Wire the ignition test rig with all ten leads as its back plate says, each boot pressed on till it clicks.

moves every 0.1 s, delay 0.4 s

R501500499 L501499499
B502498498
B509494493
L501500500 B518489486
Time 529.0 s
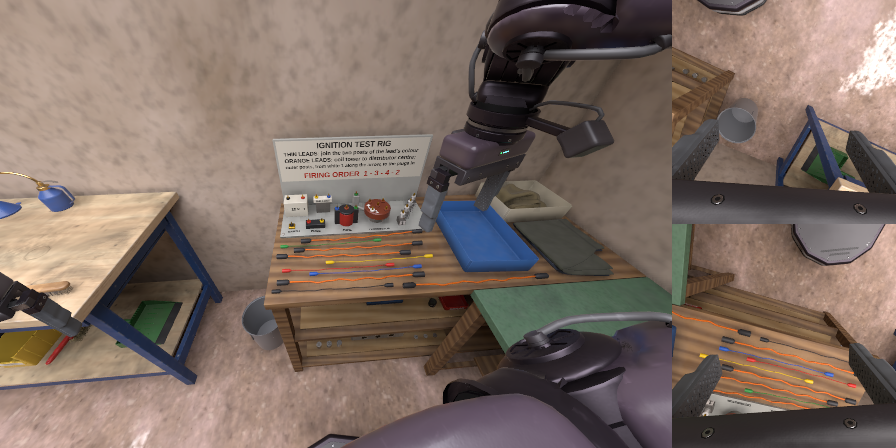C542 R546556319500600500410500457110e593493258 L384587280500600500410500457110e389505206 E475541

B526483479
B533477473
B539473468
B543470464
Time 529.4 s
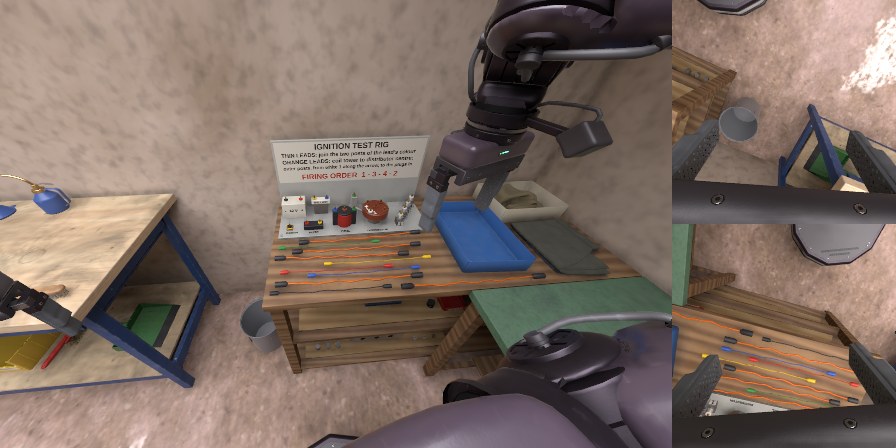C541 R546556319500600501410501457110e593494261 L384587281500600501410500457110e390505208 E475541

B546468461
B548466460
B548466460
B547467461
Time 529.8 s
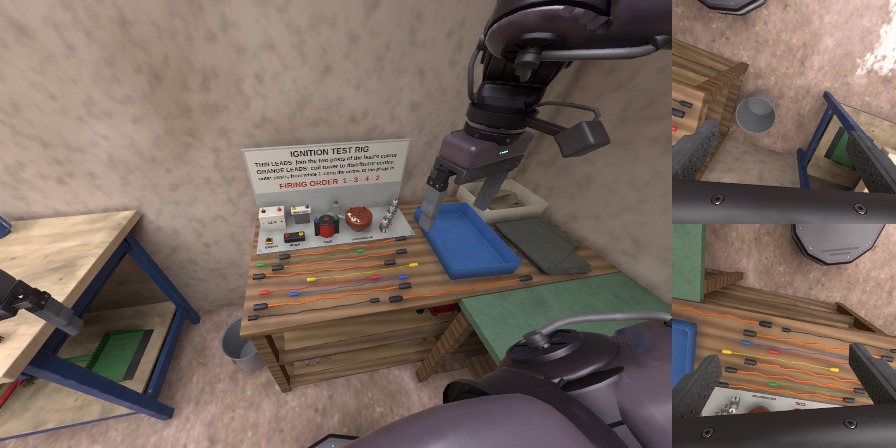C542 R546556319500600500410500457110e593493259 L385588281500600500410500457110e390505206 E475541

B545470463
B541472467
B535476471
R500498496 B528481477
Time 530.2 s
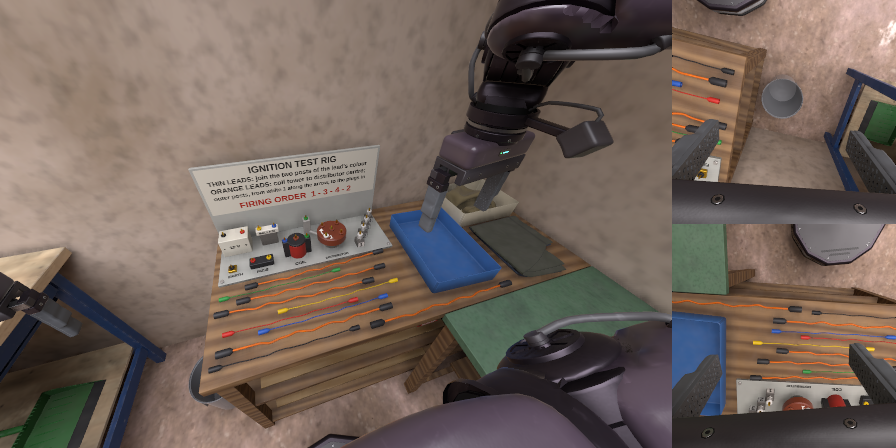C542 R546556318500600500410500457110e593493258 L385588280500600500410500457110e390505205 E475541

B520486483
B512492490
hold
hold
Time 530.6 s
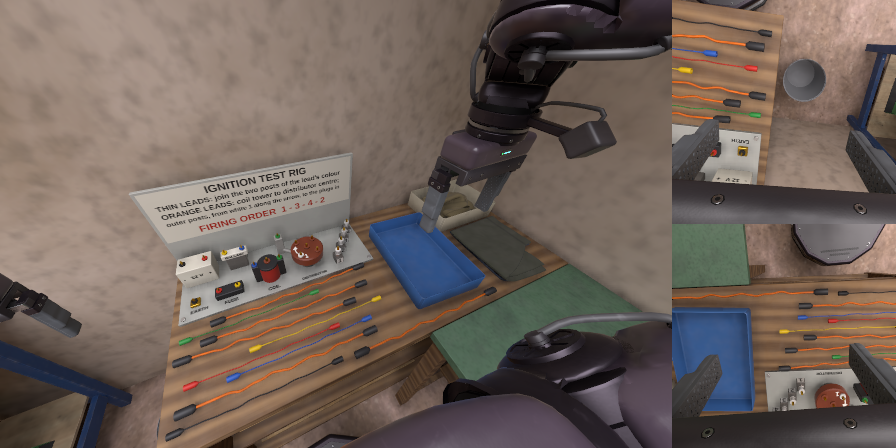C542 R546556318500600499410500457110e593493256 L385587279500600499410500457110e389505203 E475541

hold
hold
hold
hold
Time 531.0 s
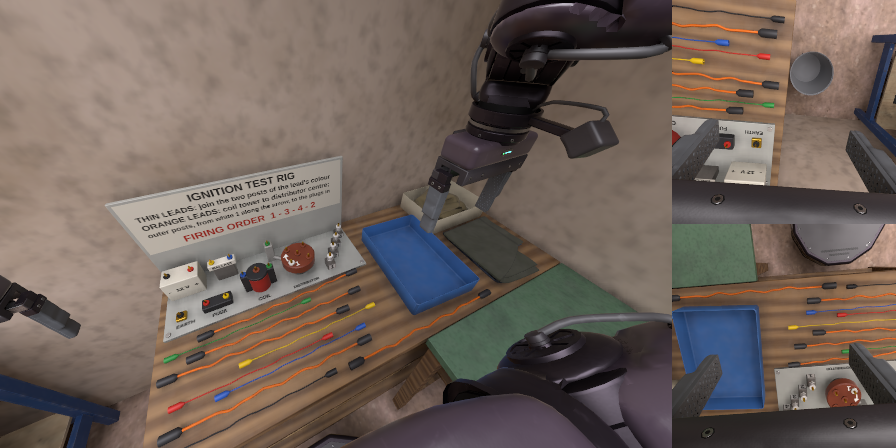C542 R546556318500600500410500457110e593494257 L384587279500600500410500457110e389505204 E475541

hold
hold
hold
hold
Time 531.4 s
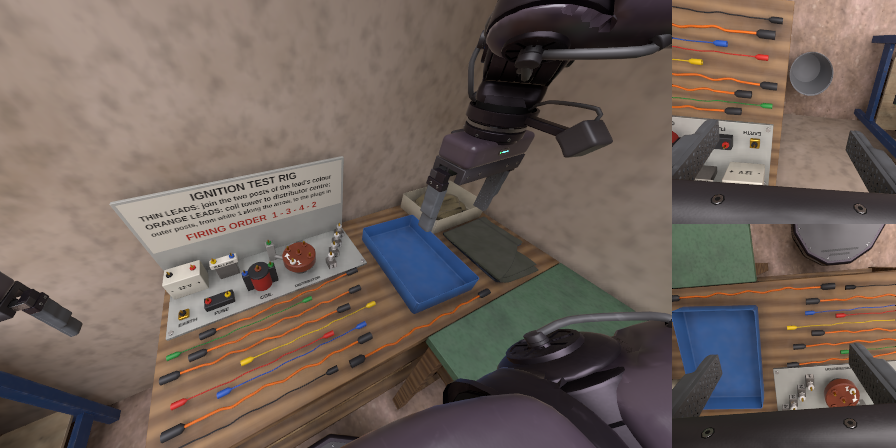C542 R546556319500600500410500457110e593493259 L384588280500600500410500457110e389505206 E475541

E503501
E521507
E548515
E573523
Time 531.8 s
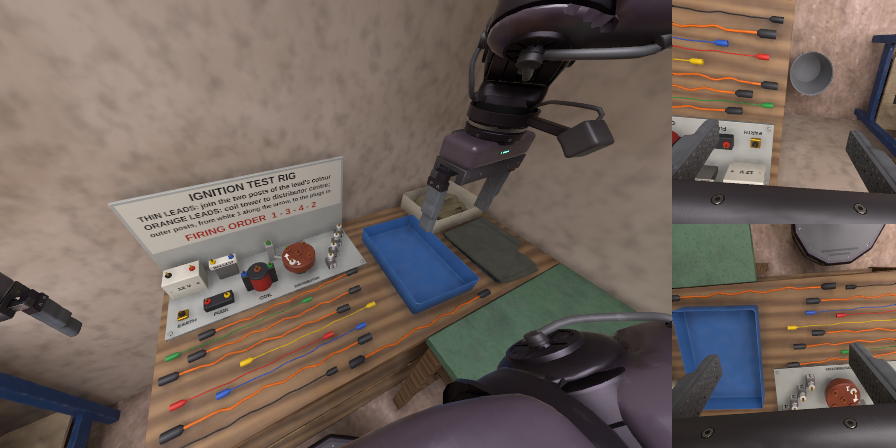C542 R546556319500600500410500457110e593493259 L384587280500600500410500457110e389505206 E475541

E579525
E563520
hold
hold
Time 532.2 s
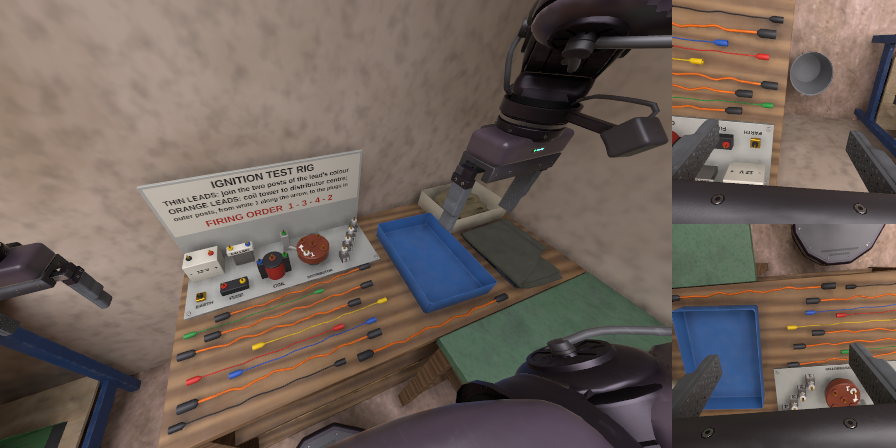C545 R560555310500600500404500472110e597492243 L395586299500600500404500472110e387504225 E484544

hold
hold
hold
hold
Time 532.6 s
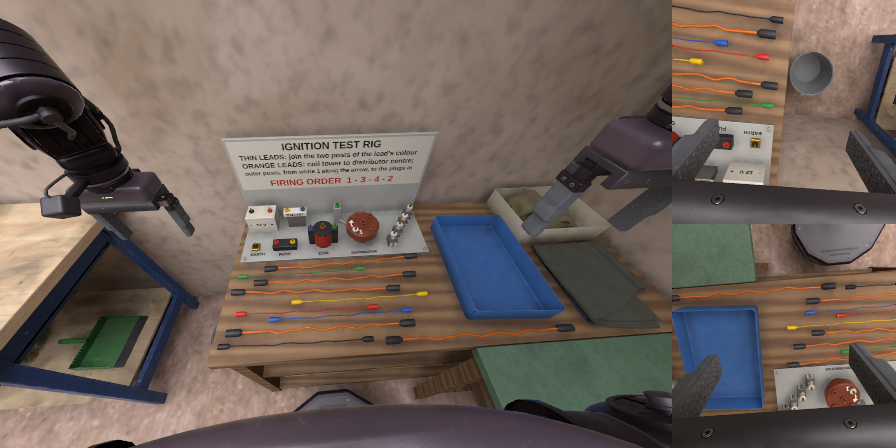C549 R576553296500600500400500493110e598491223 L412585320500600500400500493110e389502250 E496548

hold
R500502499 L500502499
R500508499e500508502 L500508499e501508502
R501516499e499516502 L501516499e501517502
R501522499e500521502 L501522499e501521502
R500524499e502522502 L500523499e500522502
R500522498e502521502 L500522499e500521502
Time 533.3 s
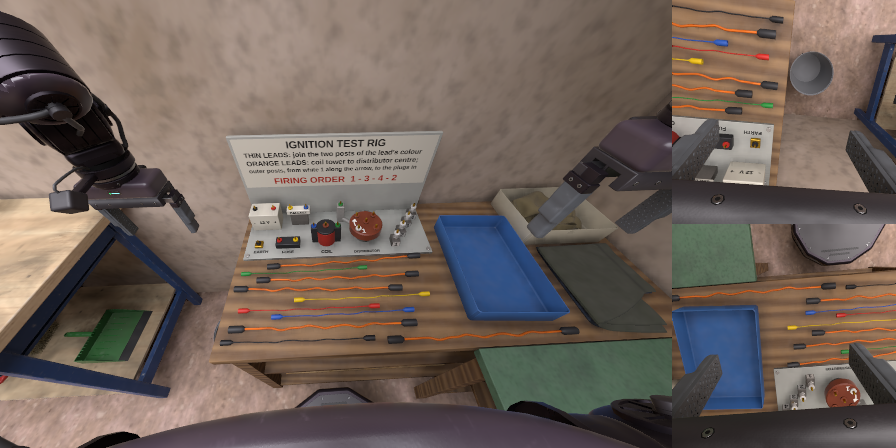C549 R577554296500600500400500494110e598492223 L413585321500600500400500494110e389504250 E497548

R500517498e498518501 L500517499e501519501
R500509498e495512501 L500509498e502513500
hold
hold
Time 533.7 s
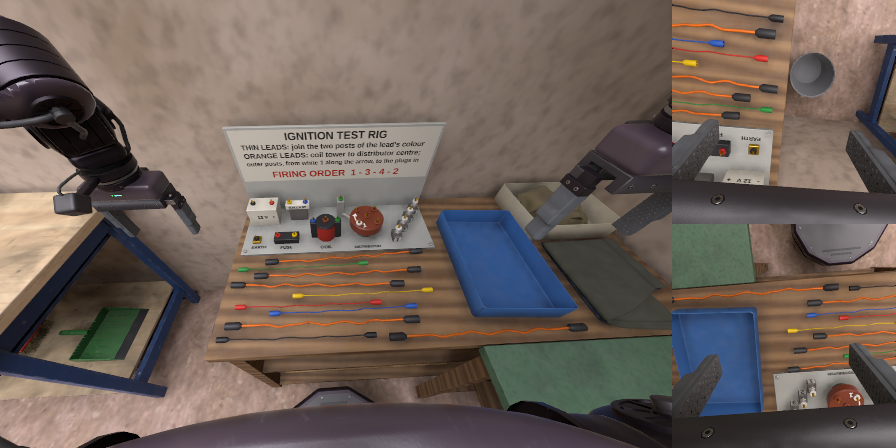C549 R577555296500600500400500494110e599493223 L413586321500600500400500494110e389504251 E497548

L500499499
hold
hold
hold
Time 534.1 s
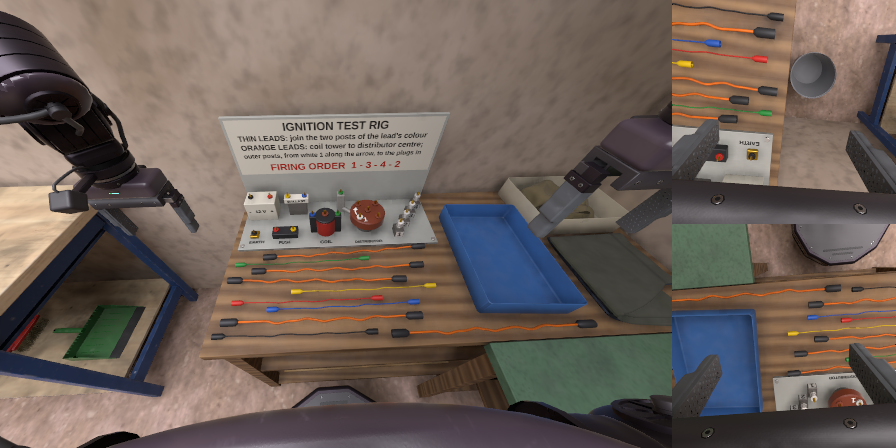C549 R577553296500600500400500494110e598491222 L413585321500600500400500494110e389502250 E497548

L500499499
L499498499502501499500
L497497499503502497500
L496496500503502496500
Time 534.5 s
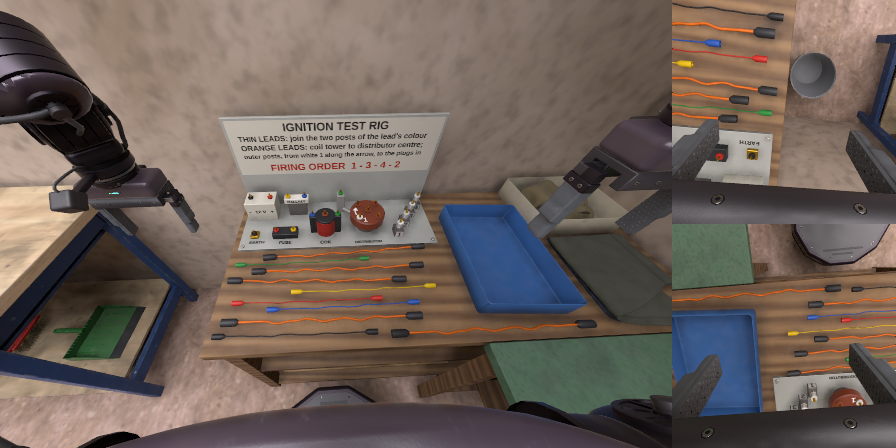C549 R577553296500600500400500494110e598491222 L413585321500600500400500494110e389502250 E497548

L495495501504503496500
L494495501505504495500
L494495501506504495500
L493495500507505494500
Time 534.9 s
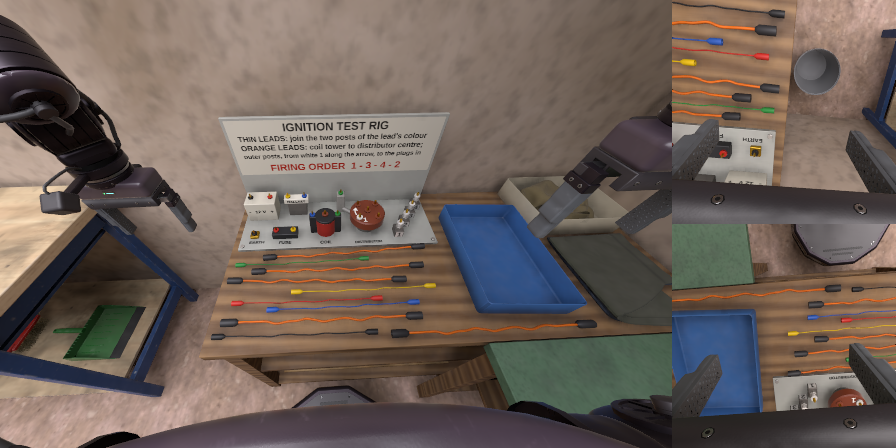C549 R577553296500600500400500494110e598491223 L411584321504600503400504496110e387504247 E497548

L491496499508507494500e487515481
L489498499509509494500e487517480
L489500498509510494500e486520481
L489504498509512495500e486523483
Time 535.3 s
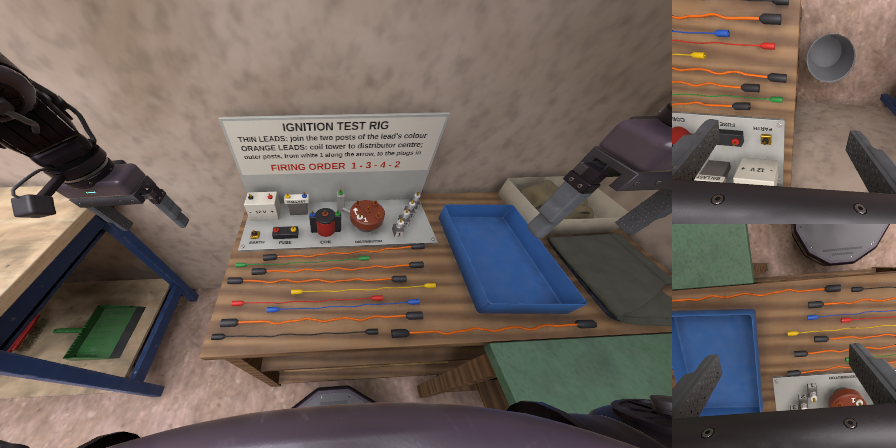C549 R577553296500600500400500494110e598491222 L409582322512599512401512504110e381509241 E497548

L491508498510514495500e487526484
L494511498510515495500
L498514498511517496500
L503517499512519497500
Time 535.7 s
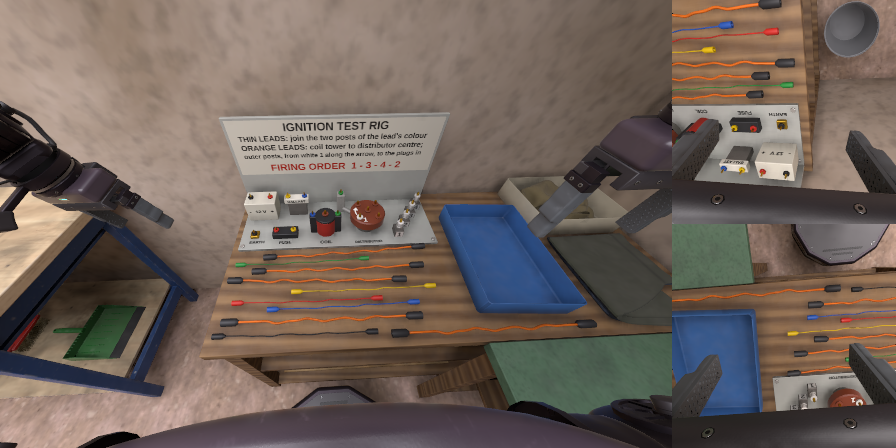C549 R577553296500600500400500494110e598491223 L404582322524594522404519522110e375518232 E497548

R501500499 L510518501512522497500
L518519503513524497500e494532502
L526519506515526497500e494537507
L534518508517528498500
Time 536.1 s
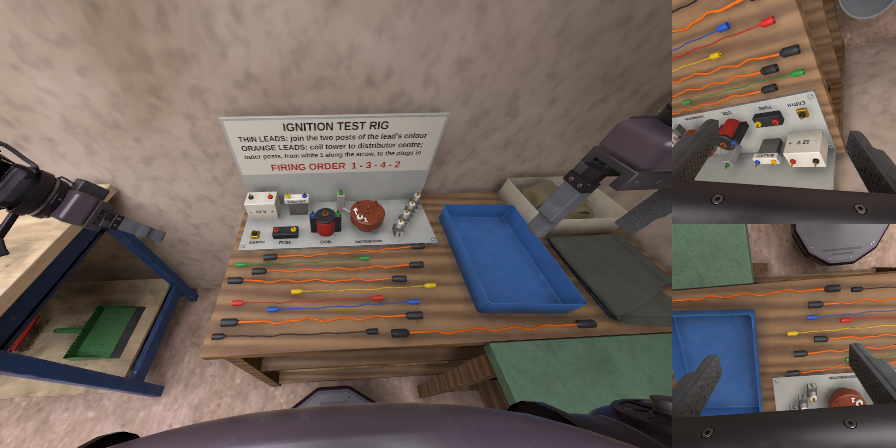C549 R577553296500600500400500494110e598491223 L403589322538588530415520549110e370534227 E497548

L540517509518529499500e499536517
L547515509520531500500e501533524
L554512509522535501500e505532531
L555514505521536503500e507524536
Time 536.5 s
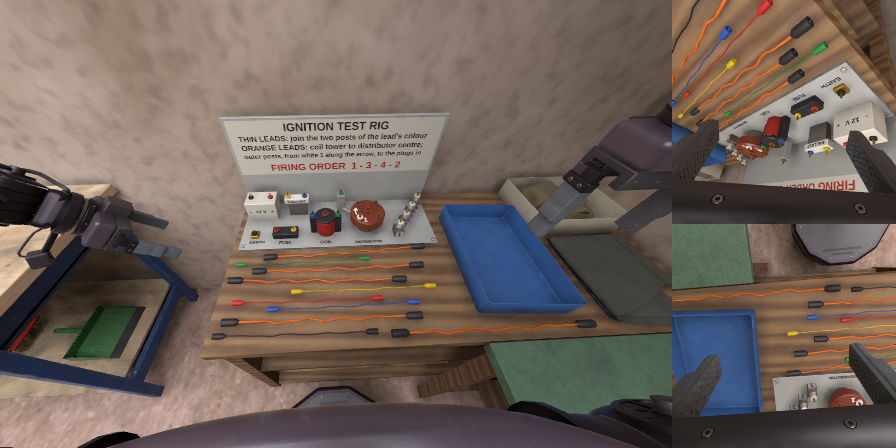C549 R577554296500600500400500494110e598491223 L413597325553579530443507582110e368550230 E497548

L554514501521537505500e510519536
L551515497522537506500e511514536
L547517493521537507500e512507536
L541518490521538508500e513500537
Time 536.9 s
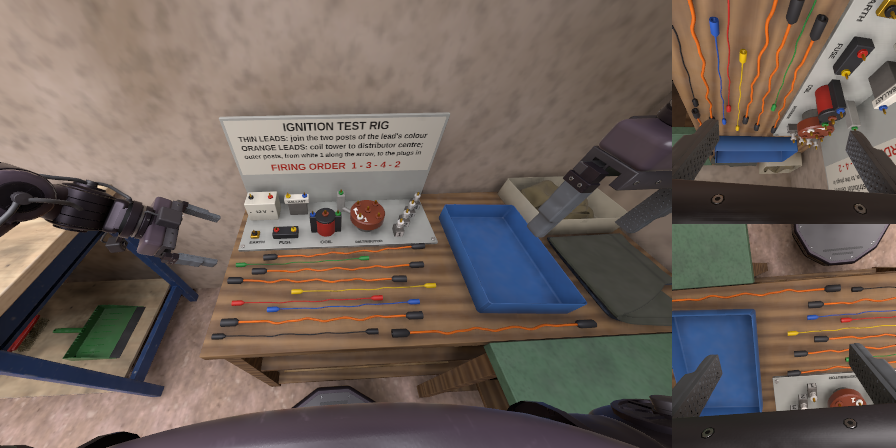C549 R577553296500600500400500494110e598491223 L435604329566571522491478597110e370562242 E497548

L535519488520539509500e514495535
L529520487519539509500e515492534
L522520486519539510500e516489533
L515520486518539511500e517484532
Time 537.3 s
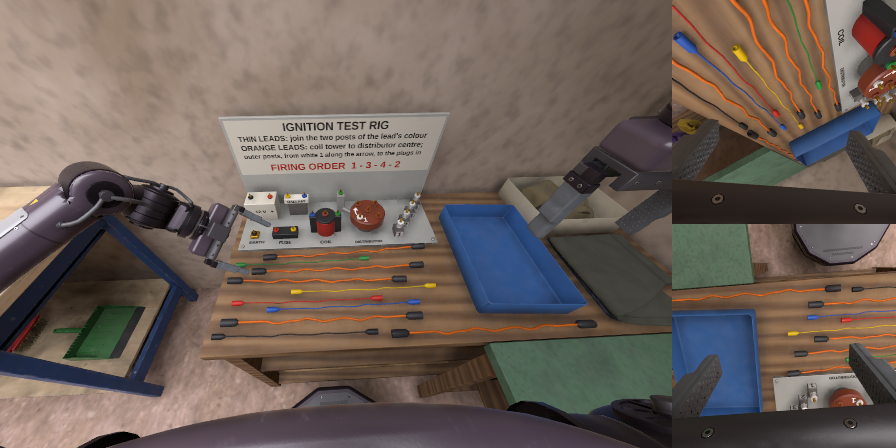C549 R577553296500600500400500494110e598491222 L456612327567574506547452574110e375566258 E497548

L509519488516539511500e518482529
L501518490515539511500e518479527
L494517492514538512500e517476524
L487515495512537513500e517474522
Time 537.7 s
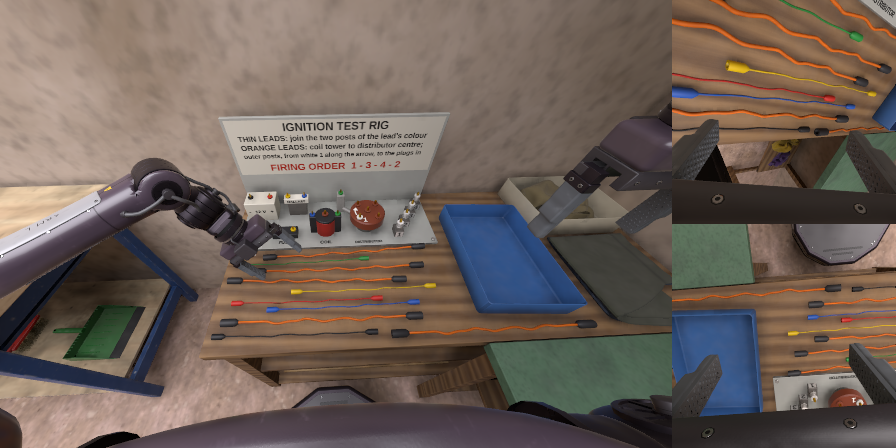C549 R577554296500600500400500494110e598491222 L467621322553584491584449517110e381561272 E497548

L481513497510535513500e520473518
L476510501508533513500e518474515
L472507503506531514500e519473513
L470503505505529514500e518473510
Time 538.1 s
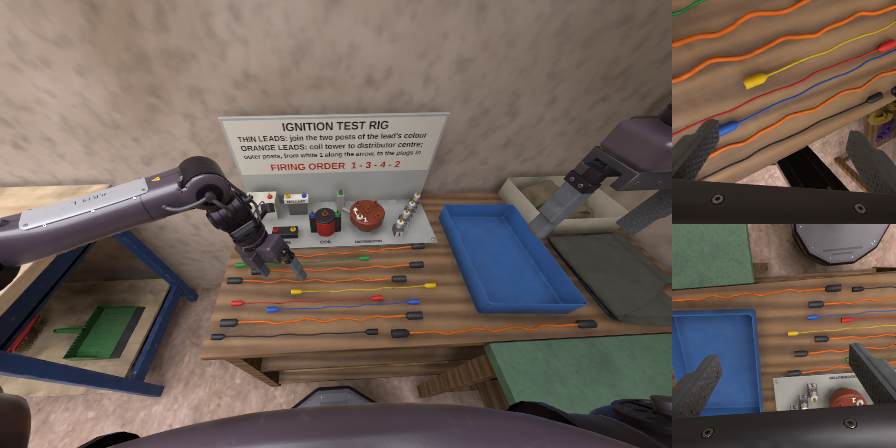C549 R577553296500600500400500494110e597491222 L464629318529595485584468456110e389550282 E497548

L468499506504527514500e516475507
L466496507502524514500e516477506
L467494508501522513500e515478504
L468493509501519512500e513480502
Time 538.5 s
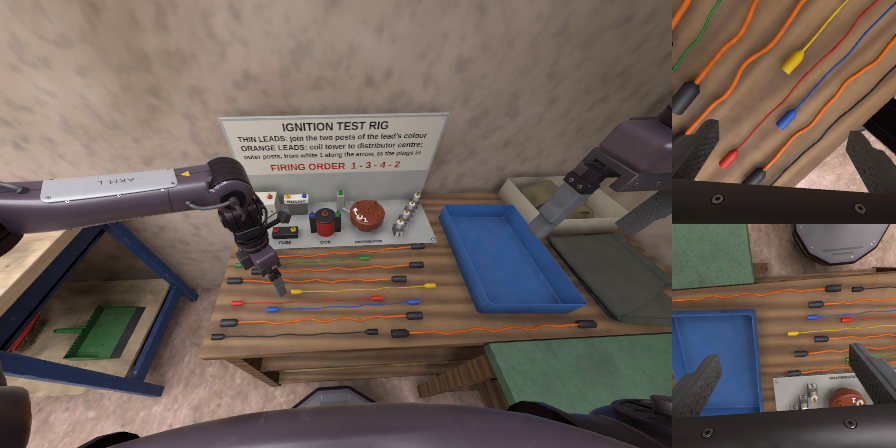C549 R577553296500600500400500494110e597491222 L452632320501599488557489419110e396538287 E497548

L470491508500516512500e513482502
L472489507499514511500e513483501
L475489506499512509500e511485500
L479490505499510508500e509489500
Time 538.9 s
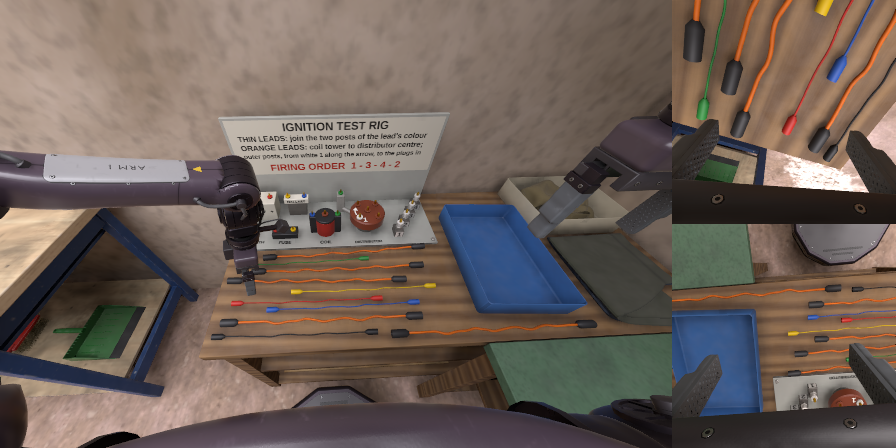C549 R577553296500600500400500494110e597491222 L438630324478597494527500404110e402528288 E497548

L483492504499508507500e508492501
L487493503499506505500e506494501
L491495501500504503500e504495500
L495497500500502502500
